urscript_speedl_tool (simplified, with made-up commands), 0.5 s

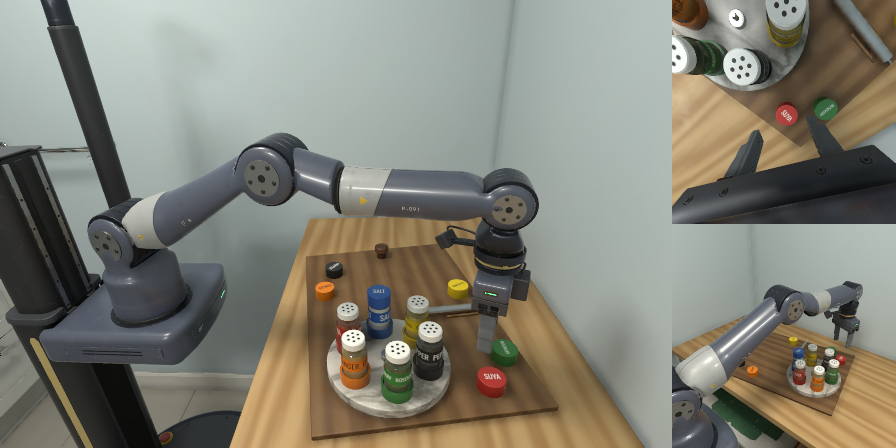R 217 423 471, 0 100 0, 46 0 89, 61. Base. Camera 556, -3 43 90, 100 6 0

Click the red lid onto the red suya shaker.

speedl(in_tool([-0.024, 0.001, 0.113, 0.00, 0.00, 0.00]), a=5)
rq_move(113)
set_base([0.000, 0.000, 0.000])
